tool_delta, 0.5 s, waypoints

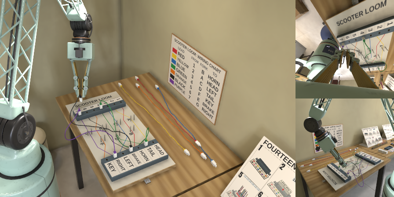R -295 876 1221, 1 86 -51, 100 -1 0, 12. Camera 1029, 2 59 81, 100 -4 0

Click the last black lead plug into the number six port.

R532501532478487468488
